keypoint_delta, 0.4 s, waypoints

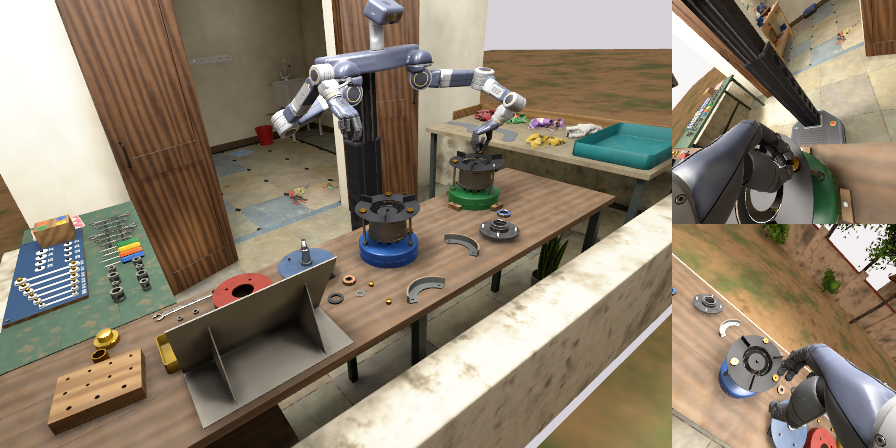R 18 357 1324, 0 100 0, 62 0 -78, 38, tips 15 20 125, 24 73 125, 6 73 126, -10 40 66, -21 39 60. L 612 560 1677, -1 100 1, 91 1 -42, 4, tips 14 -39 124, 24 -59 126, 6 -58 126, -10 -40 66, -22 -39 60. Base. Camera 782, -4 47 88, 100 9 0

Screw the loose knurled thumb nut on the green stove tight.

R500499502498500503503500496t500500500i500500500m500500500r500500500l500500500 L500494502507500516495500484t501502500i500502499m500500499r500500500l501501499 B500499500
